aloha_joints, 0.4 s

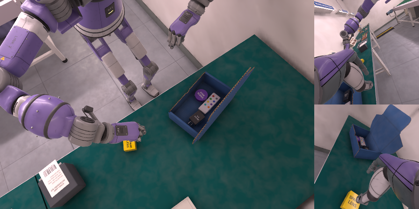R joints 107 72 -93 96 111 -49 -44, 502 -297 108, 0 -1 -100, 55 84 -1, 46, tips 15 5 125, 15 88 126, 6 44 75, -10 41 66. L joints 97 64 -77 127 111 -47 -40, 369 70 179, 0 -26 -97, -1 97 -26, 10, tips 15 -29 124, 15 -65 125, 7 -43 74, -10 -40 66. Torso joints 424. Base. Camera 745 -299 830, -34 19 -92, 69 72 -10
[1.699, 1.120, -1.350, 2.214, 1.937, -0.819, -0.697, 0.10, 0.015, -0.029, 0.124, 0.015, -0.065, 0.125, 0.007, -0.043, 0.074, -0.010, -0.040, 0.066, 1.867, 1.255, -1.621, 1.672, 1.929, -0.855, -0.769, 0.48, 0.015, 0.005, 0.125, 0.015, 0.088, 0.126, 0.006, 0.044, 0.075, -0.010, 0.041, 0.066, 0.424, 0.000, 0.000, 0.000]

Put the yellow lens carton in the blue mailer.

[1.699, 1.120, -1.350, 2.213, 1.936, -0.820, -0.696, 0.11, 0.015, -0.029, 0.124, 0.015, -0.064, 0.125, 0.007, -0.044, 0.073, -0.010, -0.040, 0.065, 1.834, 1.303, -1.612, 1.658, 1.951, -0.841, -0.810, 0.48, 0.015, 0.005, 0.125, 0.015, 0.088, 0.126, 0.006, 0.043, 0.075, -0.010, 0.041, 0.066, 0.424, 0.000, 0.000, 0.000]
